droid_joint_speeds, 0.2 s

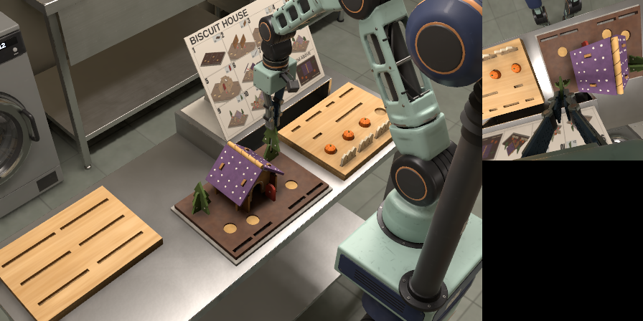R joints 5 30 -6 106 5 45 -13, 502 -83 166, 0 0 -100, 2 100 0, 7. Torso joints 451. Base. Camera -288 825 1196, 50 -51 -70, -71 -71 0

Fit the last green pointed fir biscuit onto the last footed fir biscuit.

[0.00, 0.05, 0.01, 0.01, 0.01, -0.06, 0.00, 0.94, 0.000, 0.000, 0.000, 0.00]
